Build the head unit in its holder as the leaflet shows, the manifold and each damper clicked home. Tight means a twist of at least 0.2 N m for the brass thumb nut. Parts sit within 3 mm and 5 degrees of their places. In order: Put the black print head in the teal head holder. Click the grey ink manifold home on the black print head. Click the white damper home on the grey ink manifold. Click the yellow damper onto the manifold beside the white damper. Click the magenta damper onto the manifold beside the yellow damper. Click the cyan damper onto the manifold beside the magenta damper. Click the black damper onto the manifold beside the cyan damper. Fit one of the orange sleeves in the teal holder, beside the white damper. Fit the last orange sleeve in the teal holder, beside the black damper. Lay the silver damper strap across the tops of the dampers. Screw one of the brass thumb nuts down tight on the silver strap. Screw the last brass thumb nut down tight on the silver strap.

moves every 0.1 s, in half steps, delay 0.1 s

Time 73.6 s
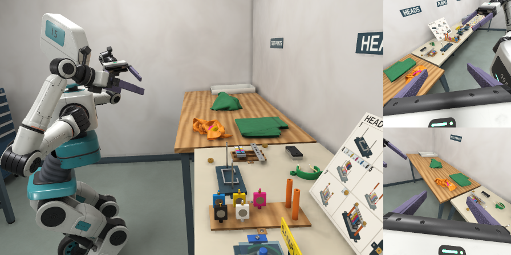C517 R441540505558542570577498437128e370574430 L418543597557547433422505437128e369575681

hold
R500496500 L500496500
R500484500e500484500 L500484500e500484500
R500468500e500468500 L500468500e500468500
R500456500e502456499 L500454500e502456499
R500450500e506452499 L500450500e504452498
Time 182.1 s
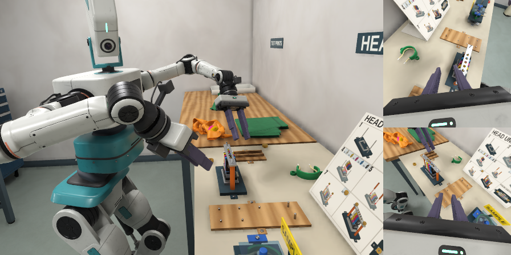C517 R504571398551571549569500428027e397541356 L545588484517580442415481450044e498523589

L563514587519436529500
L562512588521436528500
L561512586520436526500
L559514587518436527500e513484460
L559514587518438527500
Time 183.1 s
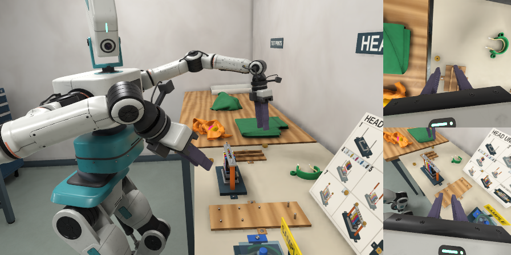C517 R504571398551571549569499428027e397541356 L577595532507600494527492404044e505520568

L518502527506480508500
L512500514504490503500
hold
hold
hold
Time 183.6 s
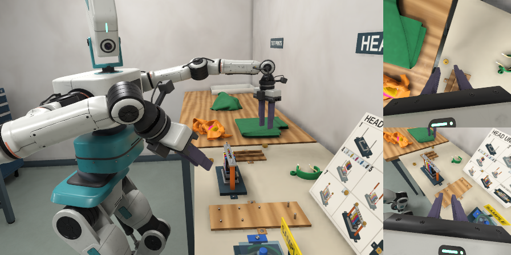C517 R504571398551571549569499428027e397541356 L581595538500600500544500410044e509527557

R503506514498496501517
R503512532494490501500
R505522560487482502500
R508528583482474504500
R509534594480472505500e575476498
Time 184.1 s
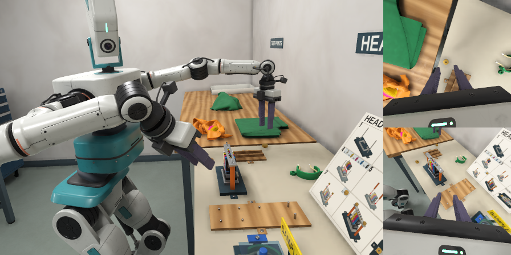C517 R505573406547574549575497434044e402540355 L581595538500600500543500410044e509527557

R508534597479470504500e584472503
R509534598479470504500e594472509
R509536598479470504500e604470520
R511536598479470504500
R510534596479470504500
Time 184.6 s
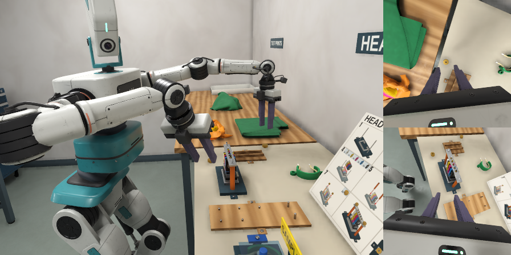C517 R507583433530585544591489459044e427532358 L581595538500600500543500410044e509527557

R510534596479470504500
R511532598479470504500
R509534598479470504500e607476581
R510534596481470503500e600482593
R510532596481470503500e591488602
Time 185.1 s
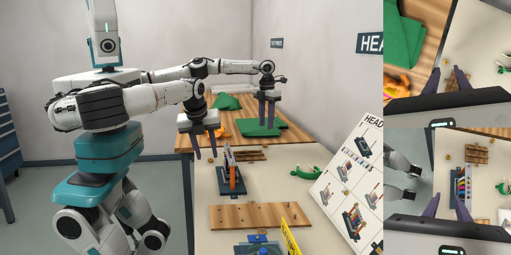C517 R509593460515594532599488490044e459525375 L582595538500600500543500410044e509527557

R510532596479470504500e583494613
R511532595479470504500e573502620
R511534595479468504500e561506626
R511532593481470503500
R511530589481472503500
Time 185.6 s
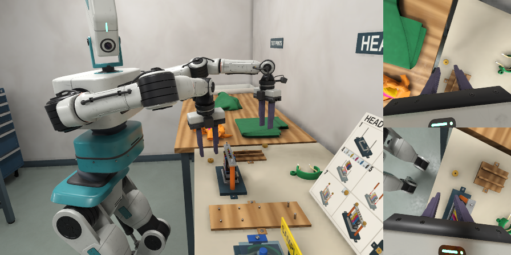C517 R512602487504599515597493522044e481524408 L582595538500600500543500410044e509527557

R509526576485476501500
R508520561488480499500
R506512539493486499500
R503508523496492500500
R503504510
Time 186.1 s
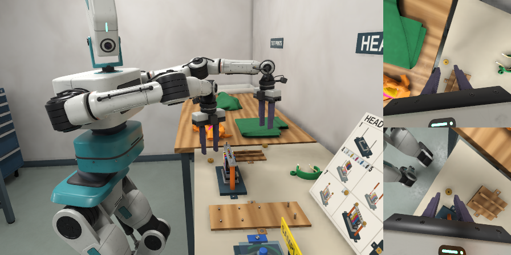C517 R514609505500600501591500542044e486529436 L581595538500600500543500410044e509527557

hold
hold
R500500500
hold
hold
R500514500
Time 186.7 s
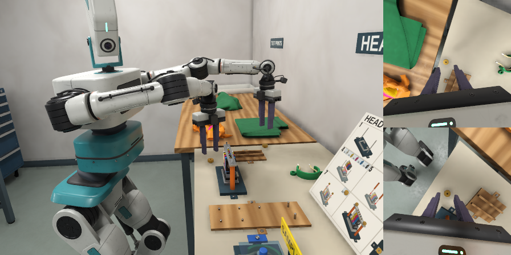C517 R515609507500600500590500544044e486529438 L581595538500600500543500410044e509527557

R500528500
R500540500
R500544500
R501534502
R500520500500500500460
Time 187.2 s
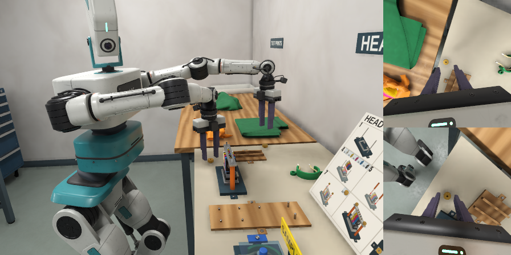C517 R515617507500600500590500544044e486534439 L581595538500600500543500410044e509527557

R500510500500500500460
R500506500500500500460
R500502500500500500468
hold
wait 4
R500488500
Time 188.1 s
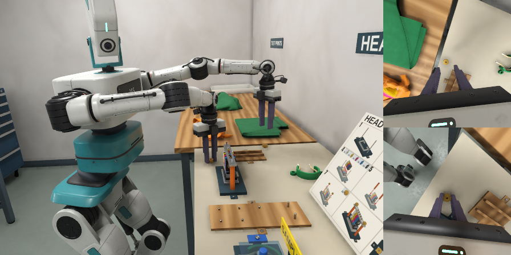C517 R515620507500600500590500543024e486535439 L581595538500600500543500410044e509527557

R500470500
R500440500
R500418500
R502410495
R504412485
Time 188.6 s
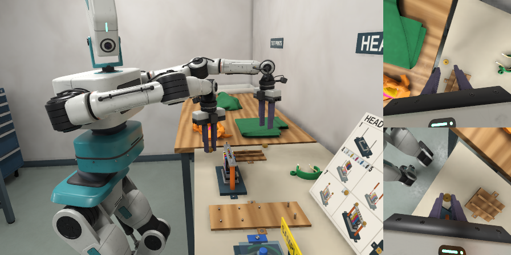C517 R515605507500600500590500544024e486529438 L581595538500600500543500410044e509527557

R506426468
R511442450
R515460432
R519474417
R521482407e487488428
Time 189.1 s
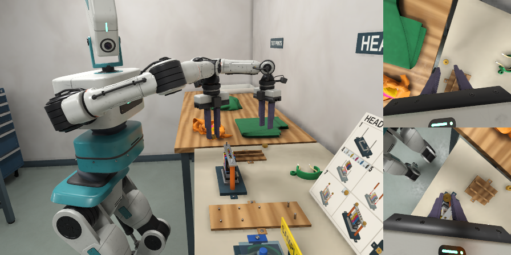C517 R518589493500600500590500544024e484520428 L581595538500600500543500410044e509527557

R521486403e482488428
R520486401
R522488400
R523488402
R522488404
